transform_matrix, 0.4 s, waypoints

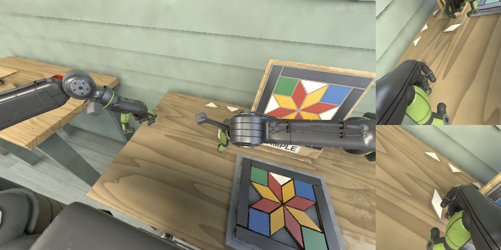R 431 16 53, 0 12 -99, 100 0 0, 27, tips 16 18 106, 16 76 107, 6 43 74, -10 40 66, -21 39 60. L 362 298 91, -8 -9 -99, -76 66 1, 28, tips 16 -17 106, 16 -77 107, 7 -43 74, -10 -41 66, -21 -40 59. Base. Camera 97 30 476, 64 22 -73, 33 -94 0
right matrix: -0.001 1.000 0.000 0.431 0.992 0.001 0.124 0.016 0.124 0.000 -0.992 0.053; gripper: 0.027; thumb: 0.016 0.018 0.106; index: 0.016 0.076 0.107; middle: 0.006 0.043 0.074; ring: -0.010 0.040 0.066; little: -0.021 0.039 0.060
left matrix: -0.650 -0.756 -0.082 0.362 -0.751 0.655 -0.087 0.298 0.119 0.005 -0.993 0.091; gripper: 0.028; thumb: 0.016 -0.017 0.106; index: 0.016 -0.077 0.107; middle: 0.007 -0.043 0.074; ring: -0.010 -0.041 0.066; little: -0.021 -0.040 0.059
base: 0.000 0.000 0.000

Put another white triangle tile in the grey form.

right matrix: -0.025 1.000 0.003 0.574 0.995 0.025 -0.095 0.004 -0.095 0.001 -0.996 0.039; gripper: 0.025; thumb: 0.016 0.020 0.106; index: 0.016 0.074 0.107
left matrix: -0.651 -0.755 -0.080 0.362 -0.750 0.656 -0.084 0.297 0.116 0.006 -0.993 0.091; ring: -0.010 -0.040 0.065; little: -0.021 -0.040 0.060
